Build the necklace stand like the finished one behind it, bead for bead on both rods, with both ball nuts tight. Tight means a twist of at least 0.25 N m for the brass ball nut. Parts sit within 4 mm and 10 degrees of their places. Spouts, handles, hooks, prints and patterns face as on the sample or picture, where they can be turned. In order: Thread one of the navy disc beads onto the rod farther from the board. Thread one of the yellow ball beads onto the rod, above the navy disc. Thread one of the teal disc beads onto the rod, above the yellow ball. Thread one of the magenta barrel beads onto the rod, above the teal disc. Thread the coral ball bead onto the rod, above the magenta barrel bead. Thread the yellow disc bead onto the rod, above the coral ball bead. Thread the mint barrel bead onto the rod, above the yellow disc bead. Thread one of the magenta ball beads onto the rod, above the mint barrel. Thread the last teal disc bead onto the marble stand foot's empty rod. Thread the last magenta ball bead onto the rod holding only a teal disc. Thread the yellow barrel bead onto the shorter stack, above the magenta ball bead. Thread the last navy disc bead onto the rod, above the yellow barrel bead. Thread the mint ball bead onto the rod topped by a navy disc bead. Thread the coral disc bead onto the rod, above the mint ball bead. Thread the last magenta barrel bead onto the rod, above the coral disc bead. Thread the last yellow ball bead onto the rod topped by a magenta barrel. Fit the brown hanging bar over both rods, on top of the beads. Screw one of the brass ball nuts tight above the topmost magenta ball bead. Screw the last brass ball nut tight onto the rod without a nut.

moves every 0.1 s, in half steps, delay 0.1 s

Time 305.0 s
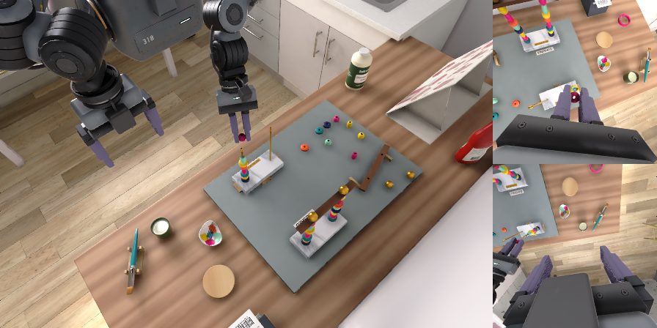C557 R440618339500600500423500437094e410559409 L486667377508587451401500484019e524591469

L500504500
L500504500
L500504500
hold
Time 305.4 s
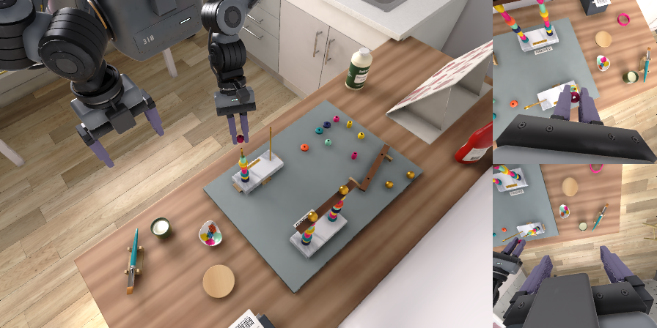C557 R440618339500600500423500437094e410559409 L485668377508587451401500484019e524591468

hold
hold
L501500492
L503500484
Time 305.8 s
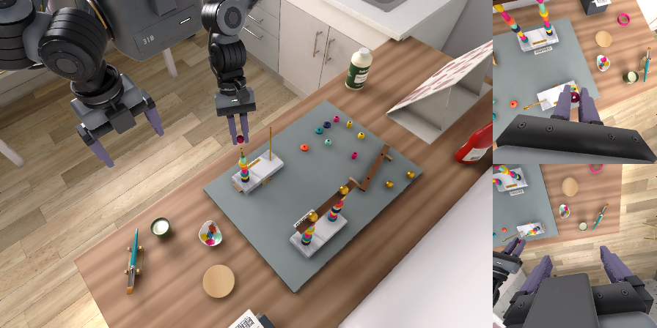C557 R440618339500600500423500437094e410559409 L485668377508587451401500484019e524591468

L503502482
L503504484
L502504490
L502506496
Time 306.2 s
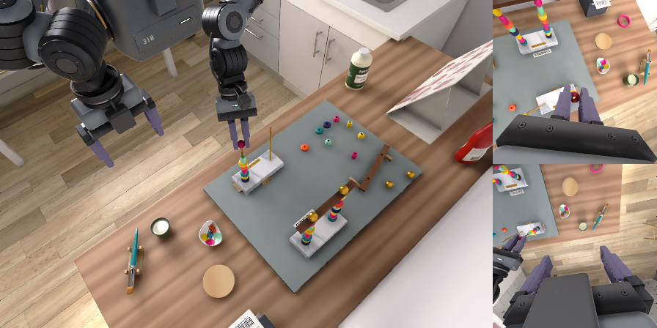C557 R440618339500600500423500437094e410559409 L486669373508587451401500484019e523592466

L500512500
L498516499
L500522500
L500528500
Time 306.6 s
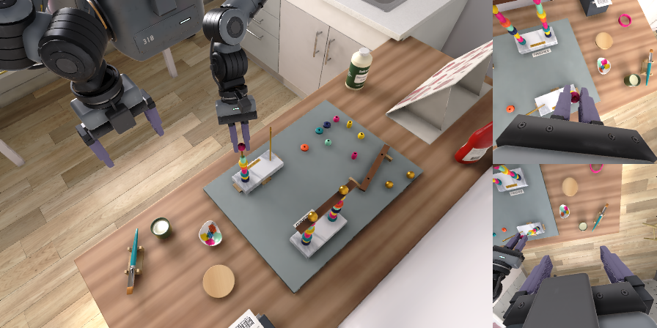C557 R440618339500600500423500437094e410559409 L486672373508587451401500484019e523593465

L500534500
L500536500501500498515
L500526500
L500514500
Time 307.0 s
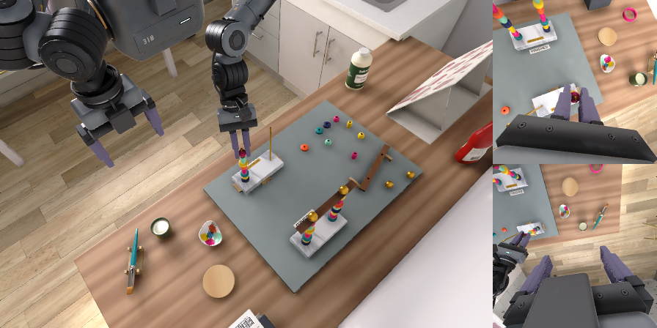C557 R440618339500600500423500437094e410559409 L486679373508587451401500484019e523597464

hold
hold
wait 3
L499498502
L499494508
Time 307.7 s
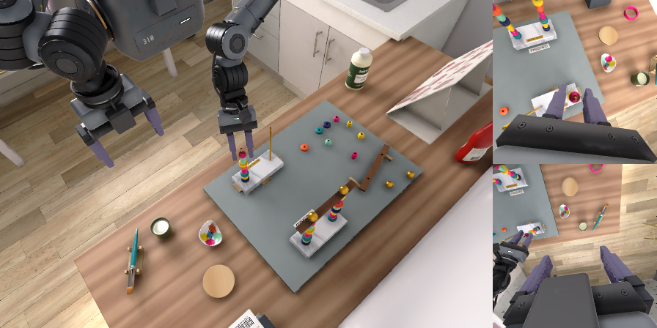C557 R440618339500600500423500437094e410559409 L486680373508587451401500484034e523598463

L495486526
L496478544
L506482561e529478543
L519492571500502500500e540484554
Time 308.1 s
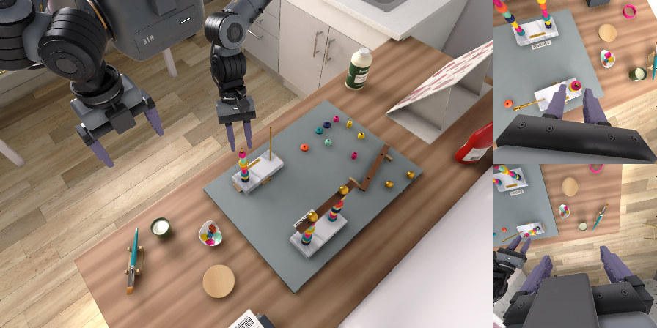C557 R440618339500600500423500437094e410559409 L485676380508587451401500484034e525596467

L541514572500506500500e553502564
L559534566500506500506e561518570
L570544560502506501500e562528574
L577542555502506501500e555532576
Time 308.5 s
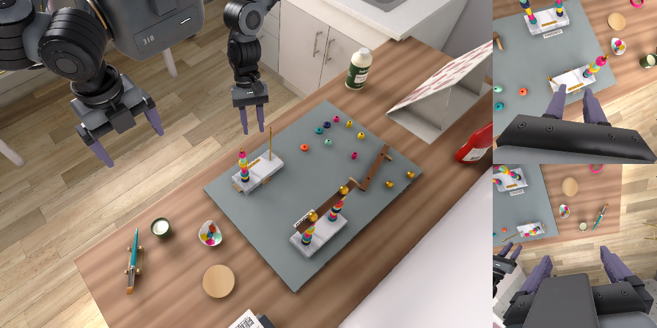C557 R440618339500600500423500437094e410559409 L496681395507587450401500488034e536596480

L582542546500506500500e550534580
L585544541500508500500
L586542537500506500500
L588542538500506500500
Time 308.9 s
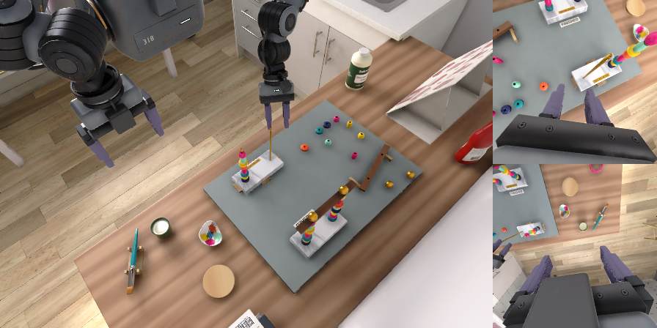C557 R440618339500600500423500437094e410559409 L514690405504587450400500493040e547603497

L589542536500506500500
L589542536500506500500e517528566
L585540536500506500500e512524559
L581538535500506500500e508526551
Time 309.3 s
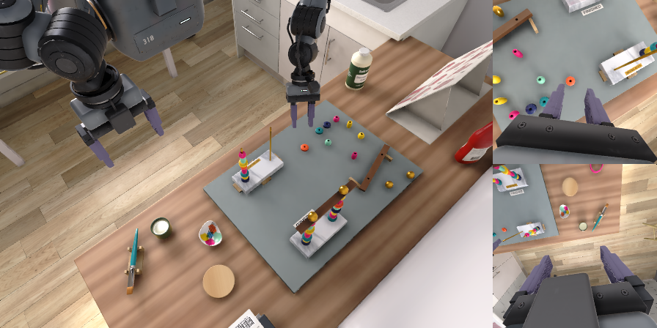C557 R440618339500600500423500437094e410559409 L534699414501587450400500498040e553611513

L568532529500506500500e506524542
L551524522e502514525
L532520512
L515516506
